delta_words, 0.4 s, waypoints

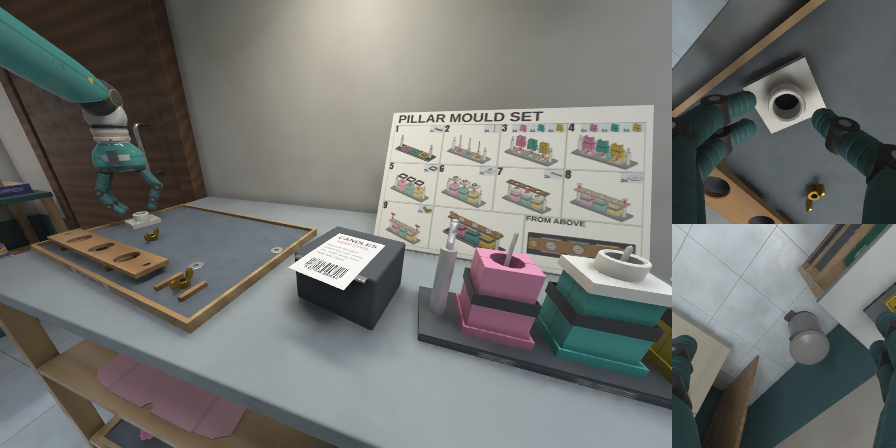R 400 -96 -138, 0 100 0, -42 0 91, 126, tips 0 -75 146, 12 74 147, -12 74 147. L -493 165 530, 0 100 1, 89 0 46, 41, tips 0 29 146, 12 -28 147, -12 -29 147. Base. Head 40 22. Camera 221, 0 37 93, 100 0 0

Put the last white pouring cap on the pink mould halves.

R right 0 L right 1 down 6 away 1 tipaway 0 open 1t500500500i500500500m500501500 B500500500
